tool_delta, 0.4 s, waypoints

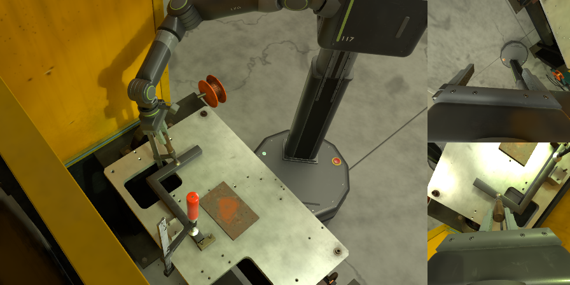R -118 1257 802, 27 95 -15, -24 -9 -97, 25. L 791 858 751, 0 100 0, -99 0 11, 110. Camera 1421, 3 85 53, 100 -4 0

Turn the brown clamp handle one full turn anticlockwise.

R501500499501500398475 L500500500
